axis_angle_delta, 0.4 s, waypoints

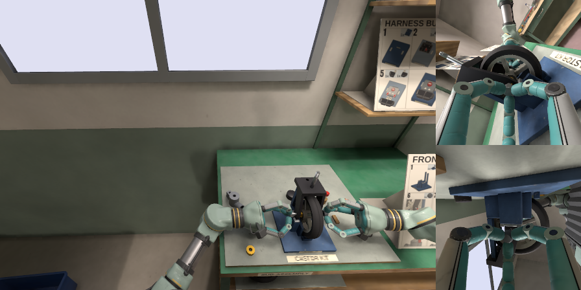R 471 -310 94, 20 96 -20, -79 28 54, 14, tips 0 -15 132, 13 6 132, -13 7 132. L 461 -202 96, 12 -99 4, -86 -12 -50, 12, tips 0 14 132, 13 -6 133, -12 -5 132. Base. Camera 113 2 613, 80 5 -60, 6 -100 0

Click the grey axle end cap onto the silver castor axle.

right position: 0.0 0.0 0.0; gripper: 0.0; thumb: 0.0 0.3 -0.1; index: -0.4 -0.2 -0.2; middle: 0.5 -0.3 -0.4
left position: 0.1 -0.8 0.0; rotation: -0.89 0.31 -0.34 0.1; gripper: 0.0; thumb: 0.0 -1.3 -0.9; index: -1.4 1.1 -1.4; middle: 1.3 0.8 -1.1
base: 0.0 0.0 0.0
